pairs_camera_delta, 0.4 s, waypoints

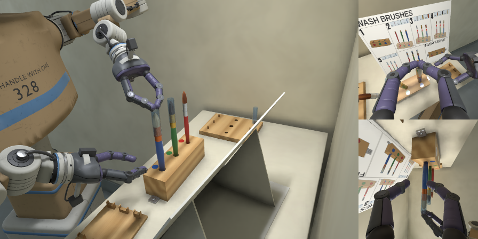R -101 104 616, 77 6 63, -57 -35 74, 36, tips 0 -26 146, 0 26 147. L -61 -35 623, 52 79 -34, -82 32 -48, 0, tips 0 6 146, 0 -7 147. Base. Camera 509, -7 -88 -47

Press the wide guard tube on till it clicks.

R: position x=+0 y=+0 z=+0 thumb thumb_x=+0 thumb_y=+0 thumb_z=+0 index index_x=+0 index_y=+0 index_z=+0 | L: position x=+1 y=+14 z=+8 rotation rx=+0.2 ry=+0.0 rz=+0.1 thumb thumb_x=+0 thumb_y=-16 thumb_z=-8 index index_x=+0 index_y=+23 index_z=-12
